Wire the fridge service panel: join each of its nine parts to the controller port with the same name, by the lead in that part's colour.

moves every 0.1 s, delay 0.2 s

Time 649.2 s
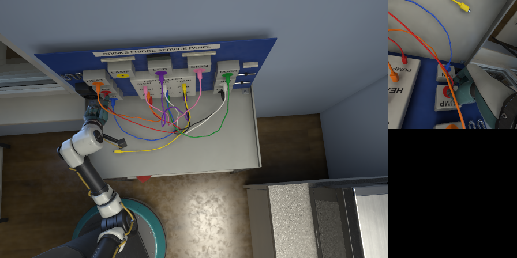C580 R427772327517522596461591486000t516538623i516559625m506545563r490542556l478541551e442772218

R497499511500499500500
R497499511
R497499511
hold
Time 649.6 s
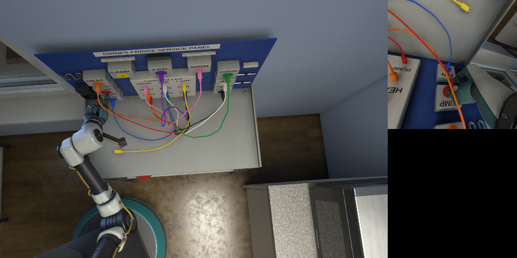C580 R427772328516523596462591485000t517538623i516559625m506545563r490542556l478541551e442771219

hold
hold
R499499505502500500500
R499499502503501500500
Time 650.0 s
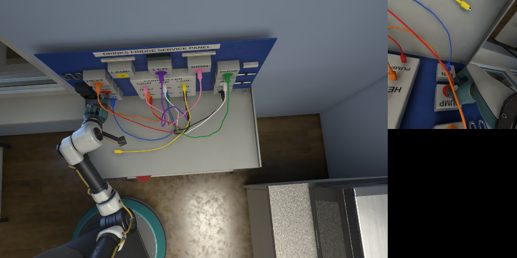C580 R426772329516523596462591485000t517538623i516559625m506545563r490542556l478541551e441771220

R499499500504501500500
R499499498503501500500
R499499497503501500500
R499499496
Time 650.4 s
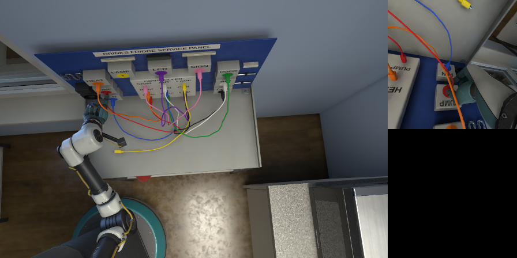C580 R426772329517520596461591488000t517538623i516559625m506545563r490542556l478541551e441772218

hold
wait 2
R499498498t502520492i504478491
R499498500t501500500i500499500
Rt500498500i500502500
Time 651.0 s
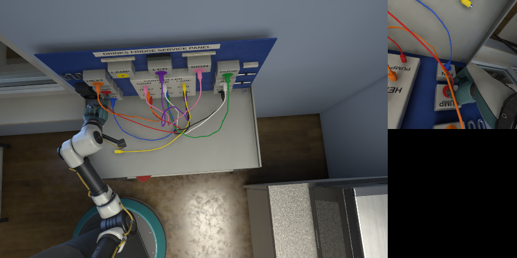C580 R426772328518518597461592490000t517538623i516559625m506545563r490542556l478541551e441772217

Rt500496500i499504500
R495497499t499494500i499505499m500500502r500499502l500499501
R491495498t498494500m500500504r500497503l500499504
R487493496t499496501i500502500m500499504r500499506l500499503
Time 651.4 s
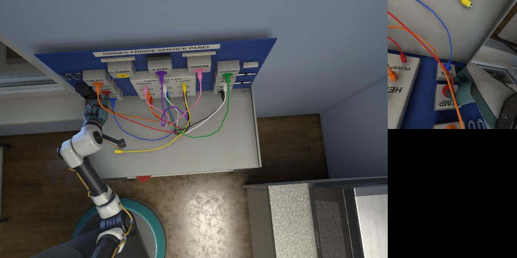C580 R426772328518518597461592490004t517535623i515563626m506545563r490542556l478541551e441772217

R486491493t499498501m500499507l501499506
R488491489i500499500m500500504r500499503
R491492485m500501504r500500502l501499504
R494497479497498502500m500500502r500500502l500500502
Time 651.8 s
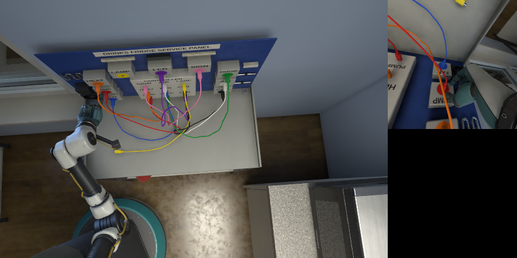C580 R422770327518518597461592490010t515529624i515566626m507543569r490540562l479540556e436773217

R495502473494495504500m500500502r500501503
R497507466490491506500m500500502r500500502l500500501
R498510460487488508500r500500502
R500512456484486510500m500500502
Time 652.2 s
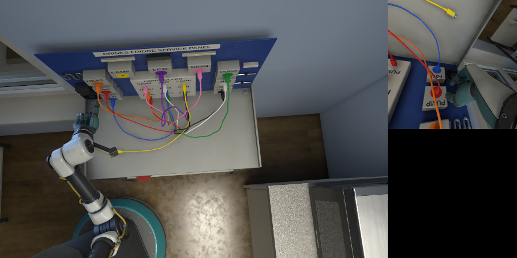C580 R419770318513523596459590484010t515529624i515565625m507544572r490540565l479539559e435774213

R503514456481484511500
R505515459480483511500
R506515464481483510500
R506516467481483510500
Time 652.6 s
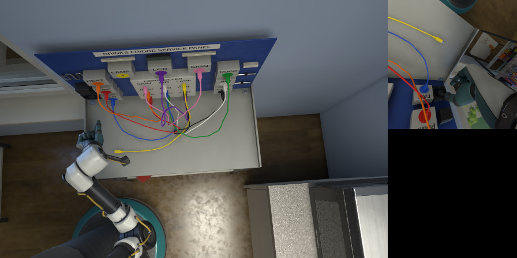C580 R419776301490544589453577457010t515529624i515565625m507544574r490540566l479539560e458772208

R507518470480483511500
R509521473479483512500
R512523478479484512500
R514526484479484512500
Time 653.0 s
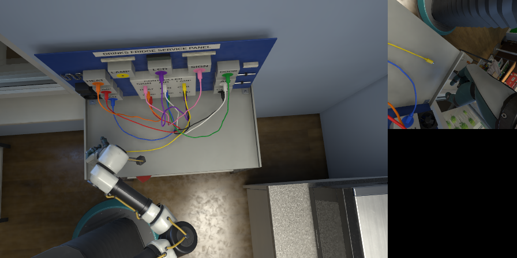C580 R421784288464562570457556429010t515529624i515565625m507544574r490540566l479539560e491750210

R516529491479483512500
R515532499481484511500
R514532507485487509500
R511529511489491507500
